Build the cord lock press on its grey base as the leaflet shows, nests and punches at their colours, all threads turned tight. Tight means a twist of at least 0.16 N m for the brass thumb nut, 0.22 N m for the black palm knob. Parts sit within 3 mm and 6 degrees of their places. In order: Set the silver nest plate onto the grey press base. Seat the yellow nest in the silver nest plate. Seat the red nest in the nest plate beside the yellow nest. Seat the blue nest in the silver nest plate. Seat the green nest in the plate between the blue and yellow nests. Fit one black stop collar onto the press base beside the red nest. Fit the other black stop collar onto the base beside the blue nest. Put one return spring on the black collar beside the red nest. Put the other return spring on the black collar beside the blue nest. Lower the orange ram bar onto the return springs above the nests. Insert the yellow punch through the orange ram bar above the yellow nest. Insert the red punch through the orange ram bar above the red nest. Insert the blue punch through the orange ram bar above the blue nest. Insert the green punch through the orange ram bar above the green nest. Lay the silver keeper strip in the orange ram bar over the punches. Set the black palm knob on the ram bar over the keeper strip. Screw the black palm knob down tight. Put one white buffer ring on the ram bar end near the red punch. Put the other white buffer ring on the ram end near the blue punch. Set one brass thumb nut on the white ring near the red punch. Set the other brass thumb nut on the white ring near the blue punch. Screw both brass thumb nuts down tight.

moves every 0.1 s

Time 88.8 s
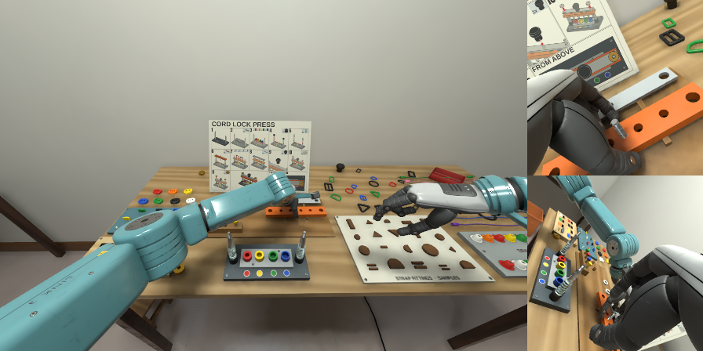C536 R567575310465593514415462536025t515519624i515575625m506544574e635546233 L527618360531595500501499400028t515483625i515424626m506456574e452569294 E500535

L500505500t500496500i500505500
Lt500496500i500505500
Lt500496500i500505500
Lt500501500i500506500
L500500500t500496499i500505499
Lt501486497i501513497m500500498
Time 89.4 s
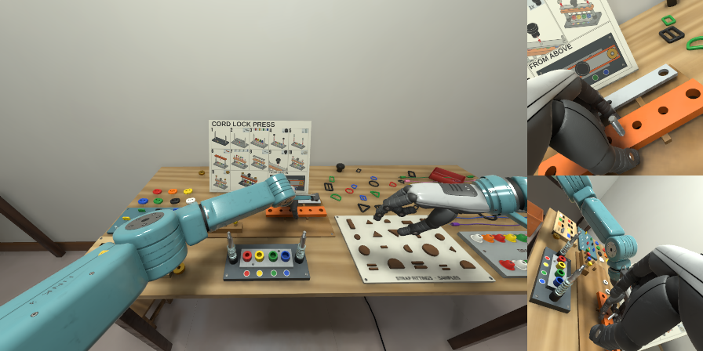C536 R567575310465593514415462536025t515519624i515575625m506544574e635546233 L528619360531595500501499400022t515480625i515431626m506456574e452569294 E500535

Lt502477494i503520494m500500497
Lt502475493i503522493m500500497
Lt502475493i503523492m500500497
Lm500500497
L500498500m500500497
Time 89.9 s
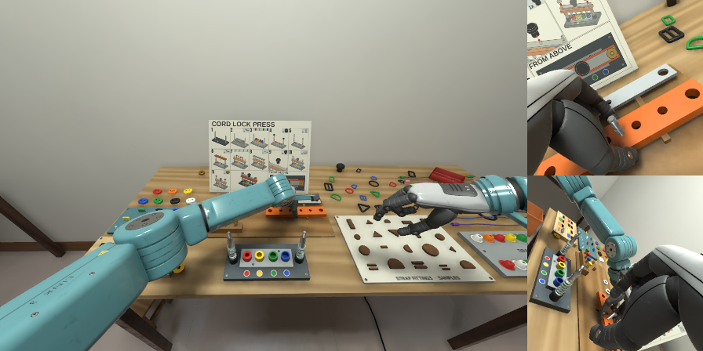C536 R567575310465593514415462536025t515519624i515575625m506544574e635546233 L528619360531595500501499400019t515478624i514431625m506456569e452569294 E500535

L500492499i504523493m500500497e497492503
L498483497e492485505
L492473488m500500497e480484507
L486467478e469487506
L482467470m500500497e464490505
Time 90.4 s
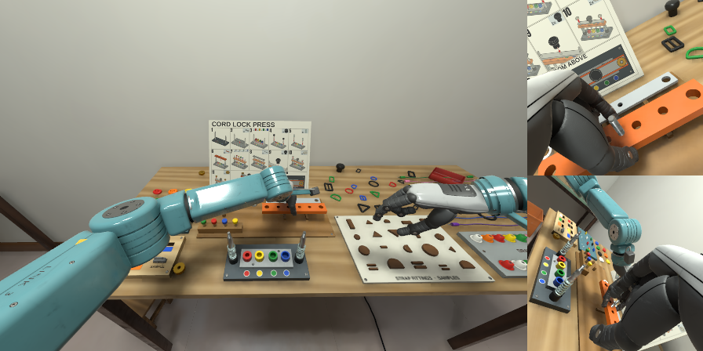C536 R567575310465593514415462536025t515519624i515575625m506544574e635546233 L524609355531595500501500400019t515478624i515431625m507456565e444564296 E500535

L480467467e465490503
L479468465e466490501
L478468464e469489499
L477470463e471489498
L478469463500500500500e474488498
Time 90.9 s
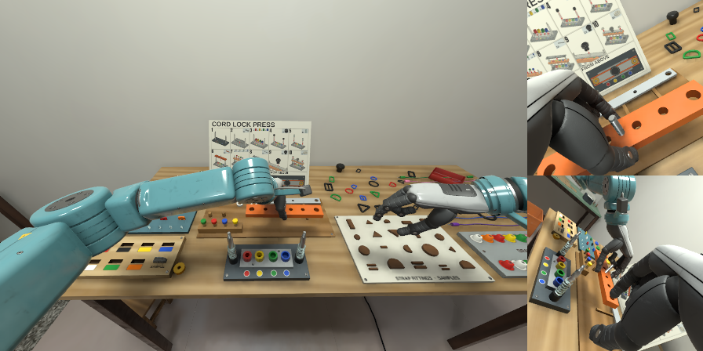C536 R567575310465593514415462536025t515519624i515575625m506544574e635546233 L513593337532595500501500400019t515478624i515431625m507456563e427558297 E500535

L478471463e476488497
L477473463e478488496
L478481465e480492496
L481492468e483497495
L488504479e488503496
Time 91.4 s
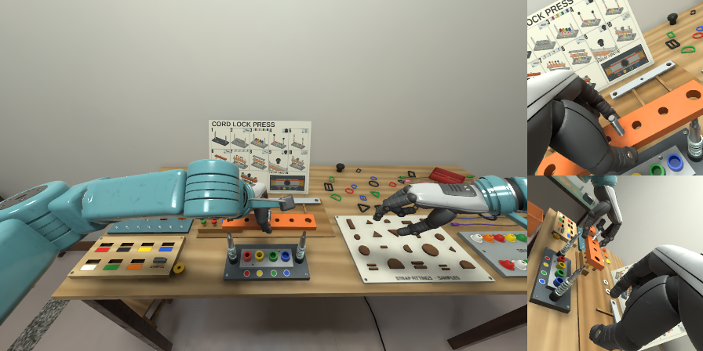C536 R567575310465593514415462536025t515519624i515575625m506544574e635547233 L501583317532595501501500400019t514478624i515431625m507456563e415554294 E500535

L494511490e493506497
L498510497
hold
hold
hold
hold
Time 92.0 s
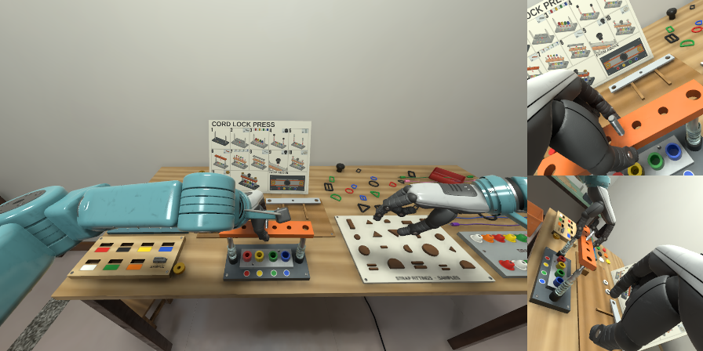C536 R567575310465593514415462536025t515519624i515575625m506544574e635546233 L500586316531595500501500400019t514478624i515431625m507456563e414556294 E500535

L501499500500499500500
L501500500500498499500
L500501501
L500503500
L500506500
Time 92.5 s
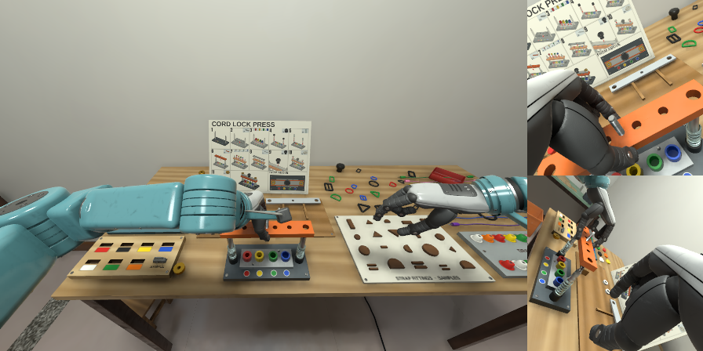C536 R567575310465593514415462536025t515519624i515575625m506544574e635546233 L501587316532595501503500400019t514478624i515431625m507456563e414557294 E500535

L500510500
L499513500
L500516500
L500520500
L500523499
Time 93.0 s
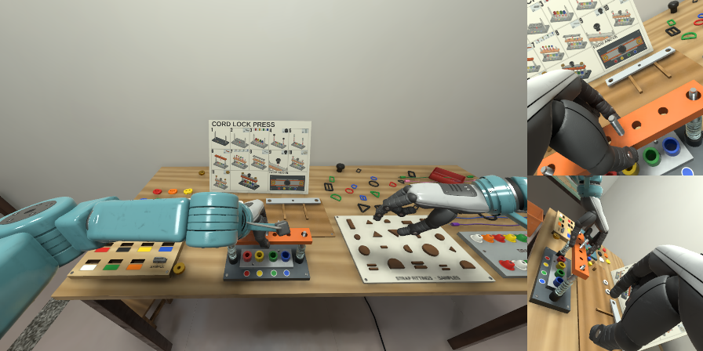C536 R567575310465593514415462536025t515519624i515575625m506544574e635546233 L501595316532595501503500400019t514478624i515431625m507456563e413562292 E500535

L500520500
L500513500
L500506500
L500502500
Lt504476493m500499499
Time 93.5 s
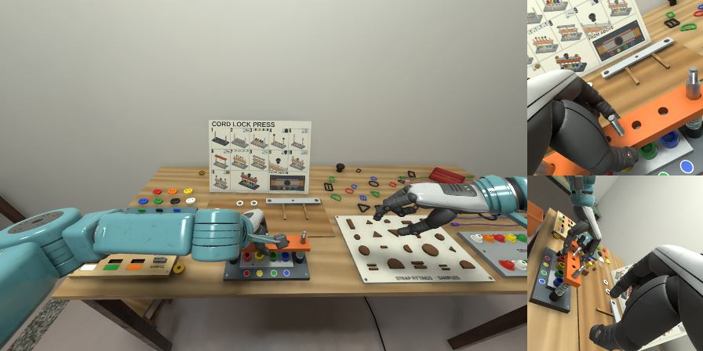C536 R567575310465593514415462536025t515519624i515575625m506544574e635546233 L501601316532595501503500400019t515478624i515431625m506455563e413565291 E500535

hold
L500501500t503482496i503518495
Lt501494499i501506499m500500501
L500501499t500501500i500499500m500501501
Lt499501500i499499500e500497501
Lt499502500i499499500
L500499500t500502500i500498500
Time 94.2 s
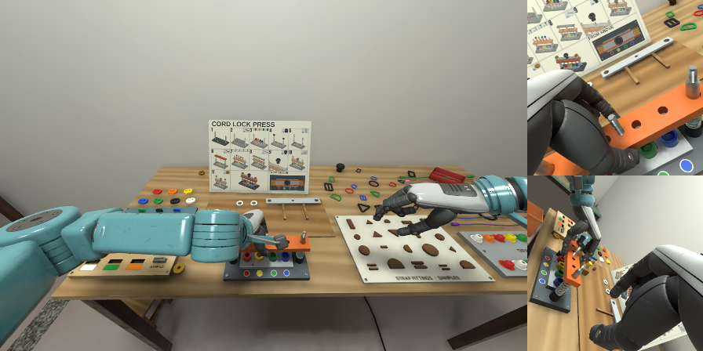C536 R567575310465593514415462536025t515519624i515575625m506544574e635546233 L501601316532595501503500400023t514480624i515428626m507456563e413565291 E500535

L500498500t500505500i500494500m500500502
L498491500i500494500m500501506
L495483499t500503500m500501507
L490471499m500500506
L487463500m500499505
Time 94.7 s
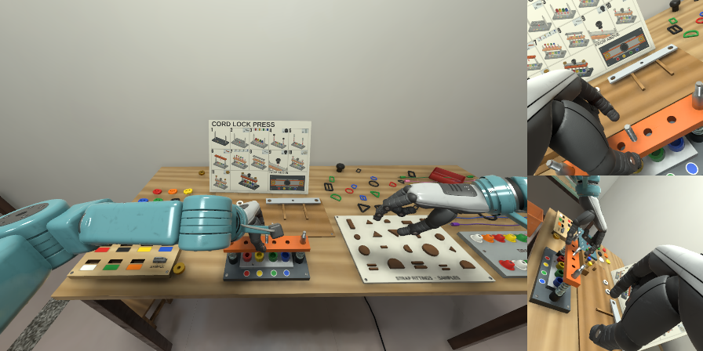C536 R567575310465593514415462536025t515519624i515575625m506544574e635546233 L498592315532595501503500400030t514484624i515422626m507457571e411561292 E500535

L489468500e492479500
L493478500
L497489500m500500501
L499496500
hold
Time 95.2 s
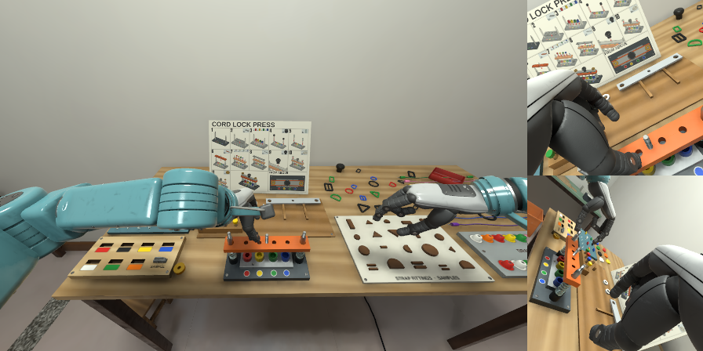C536 R567576310465593514415462536025t515519624i515575625m506544574e635546233 L495584315532595501503500400030t514485624i515422626m506456574e409555292 E500535

L500500500
L499501501t500497500i500504500
L496505506500500502500t500495500i500506500
L492511513500500504500i500506500
L486519522499500507500t500496500i500505500
L481526530499500510500t500496500
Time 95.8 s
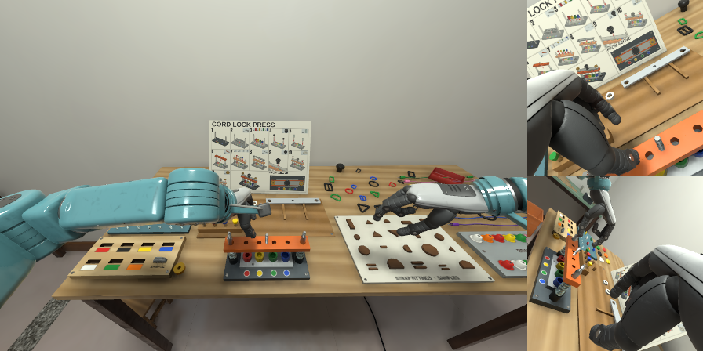C536 R567576310465593514415462536025t515519624i515575625m506544574e635546233 L492589321527596500503499400023t515480624i515428626m507456574e407556291 E500535

L478529534500501511500t501500500
L478530534501501512500t501496500i501506499
L478529533500500512500t500498500i500500499e500502500
L479528532500500511500t500498500i500499500e502501501
L483522526501501508500
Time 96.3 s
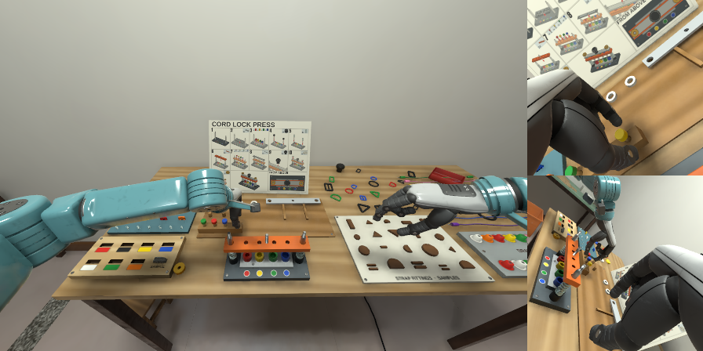C536 R567575310465593514415462536025t515519624i515575625m506544574e635546233 L479604338506600499502499400018t515477624i515431625m507456574e407558290 E500535

L489515517501501505500
L495507508500500503500
hold
hold
hold
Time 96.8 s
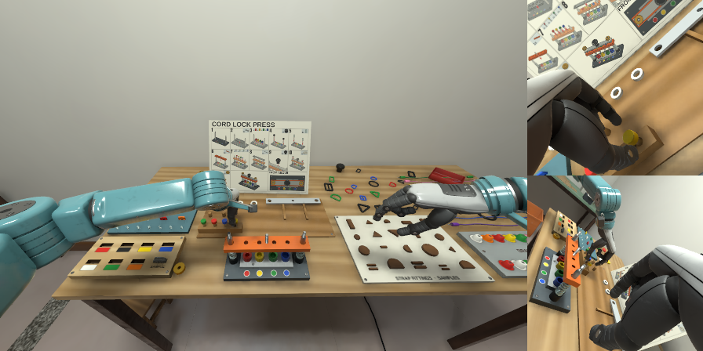C536 R567575310465593514415462536025t515519624i515575625m506544574e635546233 L476608343501600499501499400018t515476624i515430626m507456574e408559291 E500535

L500503500501500500500t500498500i500503500
L500507500t500495500i500506500
L500509500
L500508500t500496500i500506500
Lt500496500i500506500
